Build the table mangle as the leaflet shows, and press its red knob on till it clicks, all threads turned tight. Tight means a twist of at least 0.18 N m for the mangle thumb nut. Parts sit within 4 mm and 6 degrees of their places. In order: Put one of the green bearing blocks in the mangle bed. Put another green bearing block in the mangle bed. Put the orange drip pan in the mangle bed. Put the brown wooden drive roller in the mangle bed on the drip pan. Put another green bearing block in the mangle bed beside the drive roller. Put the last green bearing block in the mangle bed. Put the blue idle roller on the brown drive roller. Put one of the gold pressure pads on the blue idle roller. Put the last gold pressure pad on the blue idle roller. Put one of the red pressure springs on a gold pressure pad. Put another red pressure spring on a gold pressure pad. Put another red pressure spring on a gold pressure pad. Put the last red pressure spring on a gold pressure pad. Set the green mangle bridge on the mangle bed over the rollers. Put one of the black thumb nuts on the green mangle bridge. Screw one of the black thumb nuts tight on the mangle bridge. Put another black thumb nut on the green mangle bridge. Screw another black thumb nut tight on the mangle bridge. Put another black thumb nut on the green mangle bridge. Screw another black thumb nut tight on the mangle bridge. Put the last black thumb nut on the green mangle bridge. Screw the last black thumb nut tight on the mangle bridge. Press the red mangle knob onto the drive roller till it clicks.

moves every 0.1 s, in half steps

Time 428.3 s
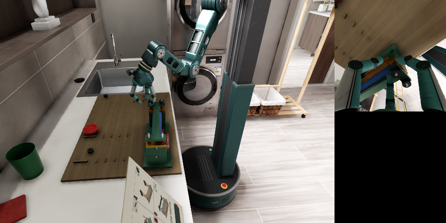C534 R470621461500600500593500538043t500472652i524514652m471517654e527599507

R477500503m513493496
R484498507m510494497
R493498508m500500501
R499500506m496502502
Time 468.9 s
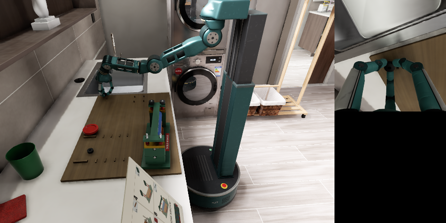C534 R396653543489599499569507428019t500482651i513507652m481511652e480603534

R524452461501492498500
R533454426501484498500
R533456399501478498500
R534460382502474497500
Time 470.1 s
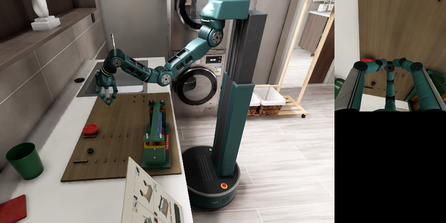C534 R423629475495600497598504478019t500482651i513507652m481511652e491608502

R566468390499468497500i485493492m518491491
R570470393501468498500i485493492m518491491
R573470395501468498500i485494492m518492491
R578470398502466497500i485494492m519492491
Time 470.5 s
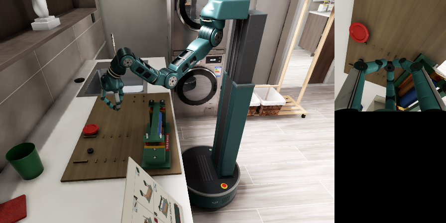C534 R438623452497600497600503502019t500482651i513507652m481511652e498605489

R582470400501466498500i485494492m519492491
R584470404501466498500i485494492m519492491
R587472406501466498500i485494492m519492491
R592472410501468498500i485494492m519492490
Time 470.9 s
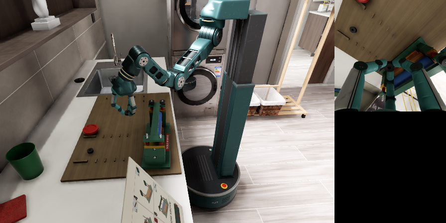C534 R457617431499600498596502527019t500482651i513507652m481511652e506602478

R595472413501468498500i485494492m519492490
R597470414501466498500i485494492m519492490
R597470416501466498500i485494492m518492491
R591474422503468499500i485494492m518492491
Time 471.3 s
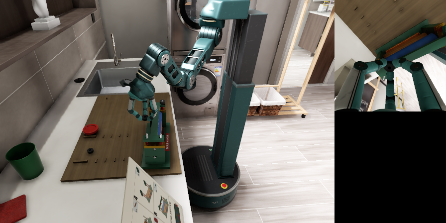C534 R478611413500600500587500550019t500482651i513507652m481511652e516596467

R583476429502472501500i485494492m519492491
R564480436500478500500i485494492m519492491
R546488446498484499500i485494492m519492490
R524498463498492499500i485495492m519493490
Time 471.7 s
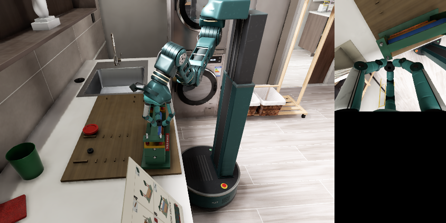C534 R490607400500600500578500562019t500482651i513507652m481511652e524589461

R508508479498496499500i485495492m519493490
Ri485495492m519493490
Ri485495492m519493490
Ri485495492m519493491
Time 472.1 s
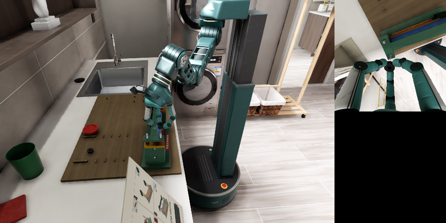C534 R490608399500600500577500563019t500482651i513507652m481511652e525588460

Ri485495492m519493491
R500502500i485495492m519493491
R499516502493500500500i485495493m519493491
R499528506486500501500i485495493m519493491
R498532508487500499500i484495493m519493491
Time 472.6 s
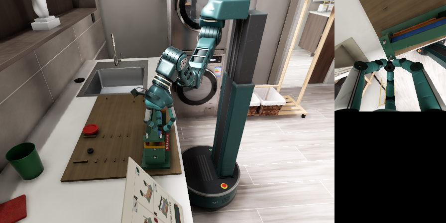C534 R490611399500600495577504563019t500482651i513508652m481511652e525594462

R499528506491500499500i484495492m519493491
R499522502i484495492m519493491
R500514500i484495492m519493491
R500510500i484495492m519493491
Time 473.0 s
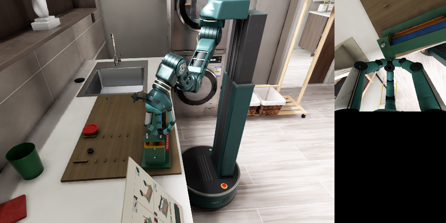C534 R490616399500600491577506563019t500482651i513507652m481511652e525599464

R500510500i484495492m519493491
R500514500i484495492m519493491
R500518500i484495492m519493491
R500512500i484495492m519493491
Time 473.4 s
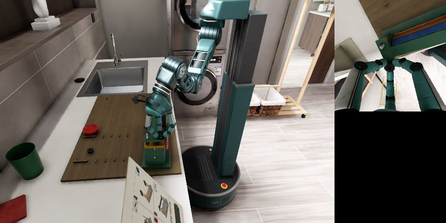C534 R490619399500600491577506563019t500482651i513507652m481511652e526601465

Rt500509496i484495492m519494491
Ri484495492m519494491
Ri484495492m519494491
Ri484495492m519494491
Ri484495492m519494491
Ri484495492m519494491
Ri484495491m519494491
Ri484495491m519494491
Ri484495492m520494491
Ri484495492m520494491
Ri484495492m520494491
Rt500505498i492497496m510497496
Rt500499500i499500500m501500500
Ri501500500m499500500
Rt500499500i501501500m499501500
Rt500498500i502501500m499501500
Rt500497500m498501500
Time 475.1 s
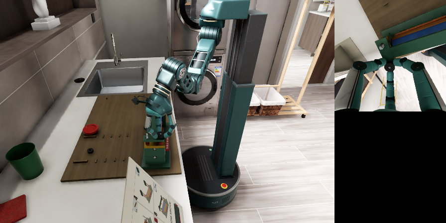C534 R490620399500600491577506563025t500480652i515509653m479512652e526601465

Rt500493500i509505500m494503500
Rm495503500
Rt500495501m498501500
hold
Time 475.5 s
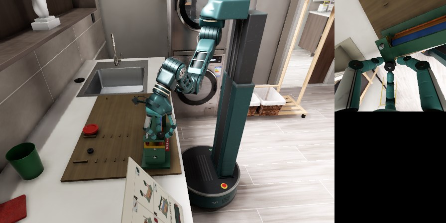C534 R490620399500600491577506563039t500473652i523513653m475515652e526601465

R510500495507500500500
R529504483516500500500
R542504481516500500500
R543502495509500501500
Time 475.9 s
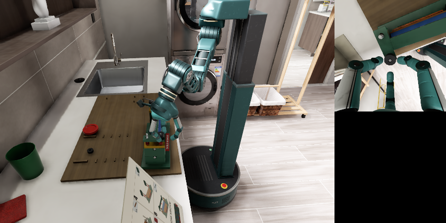C534 R496620397500600500577500563039t500472653i524514653m475514652e529597462

R526498507
R506500509
R491498506
R485500510
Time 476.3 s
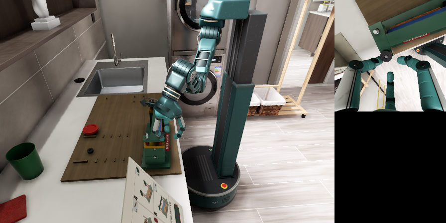C534 R498620398500600500577500563039t500472653i524514653m475514652e530598462

R485500514
R484500523
R481500531
R481502540
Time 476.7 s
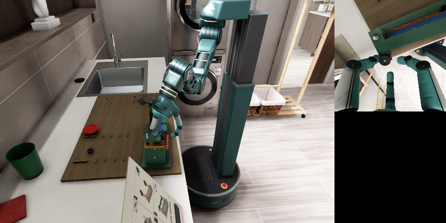C534 R495620401499600499577501564045t500464654i524514653m475514652e529600463

R486502543t500508498
R496502537t500511497
R505498526t500511497
R510498515t500508497
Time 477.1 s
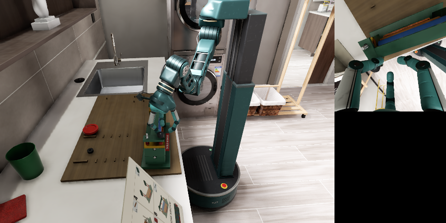C534 R494620408500600500577500563038t500474652i524514653m475514652e527604466

R508502507t500499500
R506502501
R508500498
R511498493t500498501
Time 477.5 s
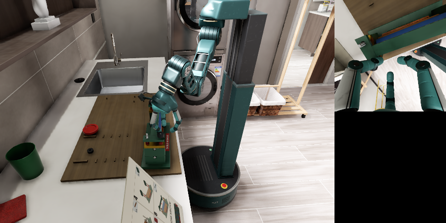C534 R495620408500600500578500563039t500473652i524514653m475514652e528605466

R515498486
R519500476
R520500467
R518500459t500494502
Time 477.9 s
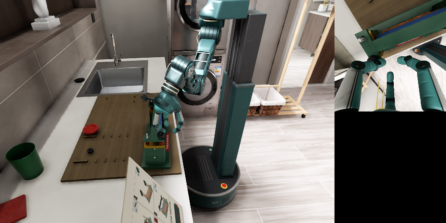C534 R498620406500600501578500562033t500481649i524514653m475514652e530603464

R511502458t500489503
R502504462t500486505
R495506474t500486504
R489504484t500489503
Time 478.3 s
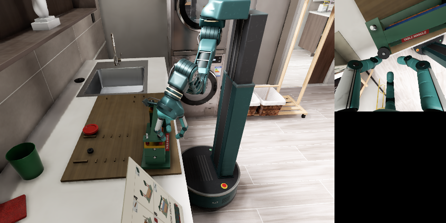C534 R500621399500600501577500563042t500468654i524514653m475514652e531599462

R490500494t500499500
R491498499t500504499
R492498502t500505499
R489500507t500504499
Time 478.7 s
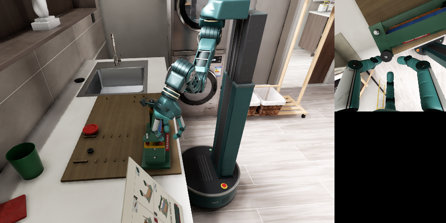C534 R497620398500600500577500563041t500470653i524514653m475514652e530598462

R486500515
R487500522
R483500532
R484500537t500505499
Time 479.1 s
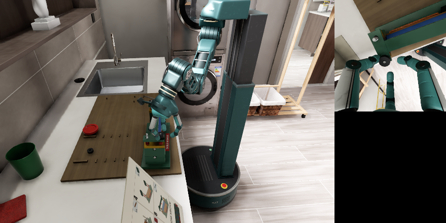C534 R494620401499600499577501564045t500464654i524514653m475514652e529600463

R491500539t500509498
R498502534t500512497
R506500525t500512497
R509500517t500509497
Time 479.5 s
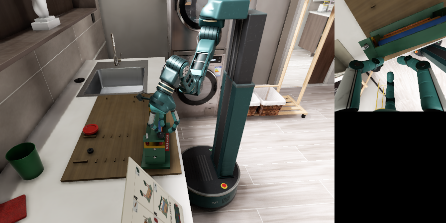C534 R494620408500600500577500563037t500475651i524514653m475514652e527604466

R508500510t500501500
R507500504t500496501
R508500498
R512500491t500497501
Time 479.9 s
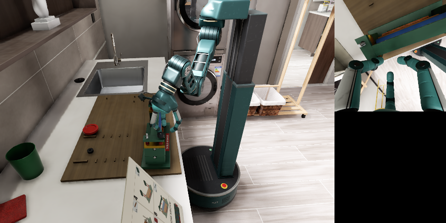C534 R495620408500600500578500563039t500473652i524514653m475514652e528605466

R514500485
R516500477t500498500
R519500469t500497501
R517498461t500493502
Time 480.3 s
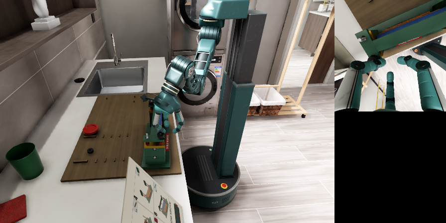C534 R498620406500600501578500563034t500481649i524514653m475514652e530603464

R511502458t500489504
R504504463t500486504
R495506474t500485504
R489504484t500489503
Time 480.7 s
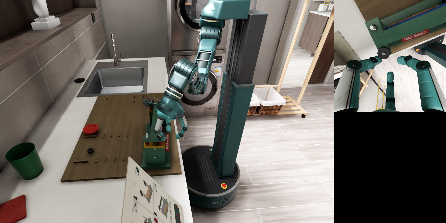C534 R499621398500600501577500563043t500467653i524514653m475514652e531599462

R492498493t500500501
Rt500505499
Rt500506498
hold
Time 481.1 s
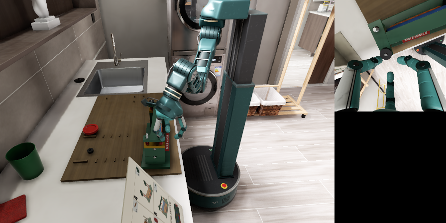C534 R499620398500600500577500563040t500471653i524514653m475514652e531598461

hold
R500500500
R500500500
R497500501
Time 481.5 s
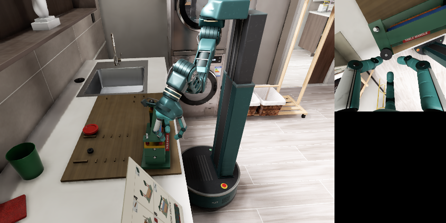C534 R499620398500600500577500563040t500471652i524514653m475514652e531598461

R492500502
R487500506
R484500511
R484500518
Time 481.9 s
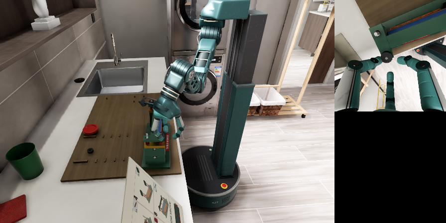C534 R497620399500600500577500564040t500470653i524514653m475514652e530598462

R483500527
R484500535
R485502540t500507499
R493502538t500510498
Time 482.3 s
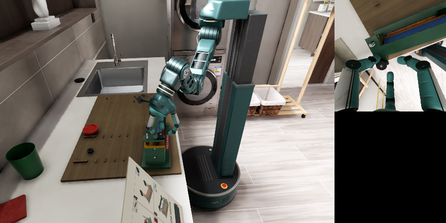C534 R493620405500600500577500563044t500466654i524514653m475514652e528602464

R502500532t500511498
R507498519t500509498
R507500511t500504499
R506502506t500498500
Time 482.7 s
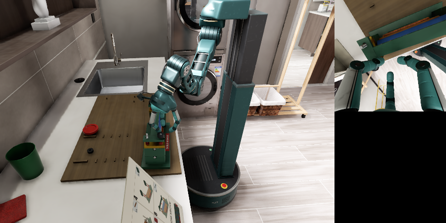C534 R494620408500600500577500563037t500476652i524514653m475514652e527605466

R508502502
R510500495t500497501
R514498488
R516498482
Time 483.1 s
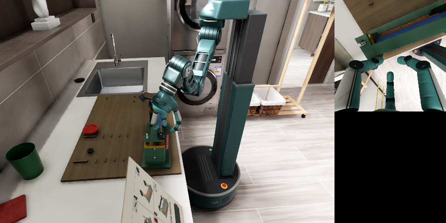C534 R496620408500600501578500563038t500474652i524514653m475514652e529605466

R518500474
R517500464t500496501
R516498458t500492502
R510502460t500487503
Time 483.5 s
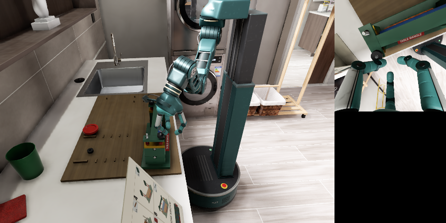C534 R500620402500600500578500563034t500480650i524514653m475514652e531602463

R499506467t500485504
R490504478t500486504
R488500488
R490498497t500502500
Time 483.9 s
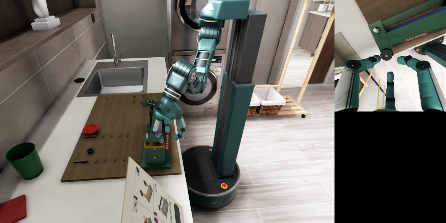C534 R498620398500600501577500563044t500465654i524514653m475514652e531598461

R493498500t500506499
R490498505
R487500511t500503499
R486502520
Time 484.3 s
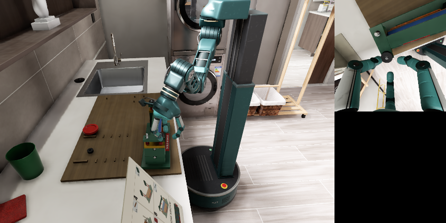C534 R497620399500600500577500564041t500470653i524514653m475514652e530598462

R483500527t500502499
R484500535
R489500538t500507498
R494500536t500510498
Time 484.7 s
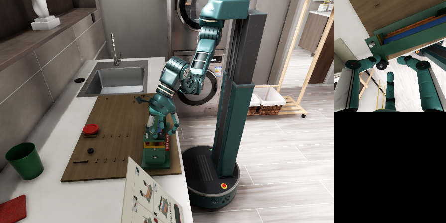C534 R493620405500600500577501563044t500466654i524514653m475514652e527602464

R503500530t500511497
R509500520t500510497
R507500511t500503499
R506502506t500498501
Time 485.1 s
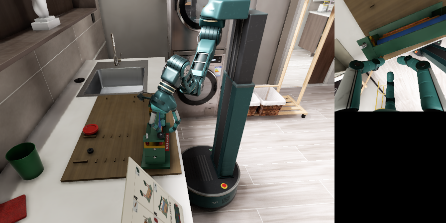C534 R494620408500600500577500563037t500476651i524514653m475514652e527605466

R508502502t500496502
R512500496
R513498489
R516498482t500499500
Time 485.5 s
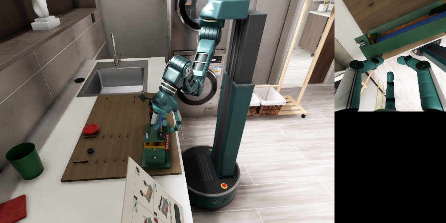C534 R496620408500600501578500563038t500474652i524514653m475514652e529605466

R518498471
R518498462t500496501
R515500460t500491502
R507504462t500487504
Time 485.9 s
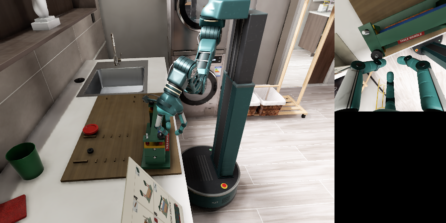C534 R500620402500600500578500563034t500480650i524514653m475514652e531602463

R498504468t500486504
R490502478t500487504
R487500487t500491502
R480498490t500502500
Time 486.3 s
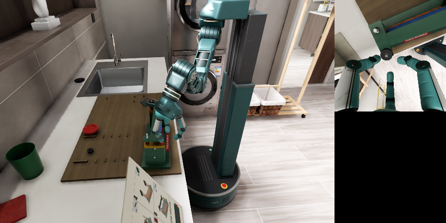C534 R498620398500600501577500563044t500465654i524514653m475514652e531598461

R472498492t500506499
R463502499
R462504509500496500500t500503499
R476502509500476500500
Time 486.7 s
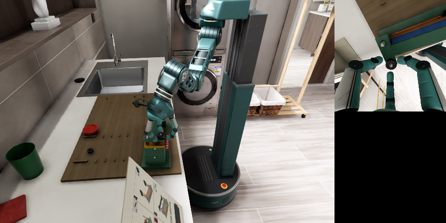C534 R491621398500600501576500566040t500471653i524514653m475514652e527596462

R492500505500460500500
R501500503499468502500
hold
R501500498
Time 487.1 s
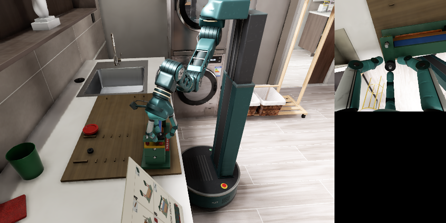C534 R491621399499600500562500578040t500472653i524514653m475514652e525598464

hold
Rt500503500i497498500m502499500
Rt500505500i495497500m504498500
Rt500505500m504498500
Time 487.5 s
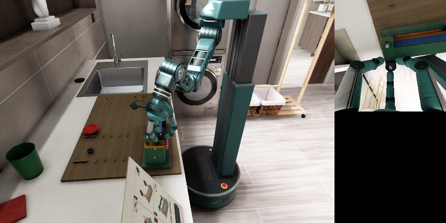C534 R490621398499600500563500578033t500476653i521512653m478513652e525597464

Rt500505500i495497500m504498500
Rt500505500i495497500m504498500
Rt500505500i495497500m504498500
Rt500505500i499500500m504498500
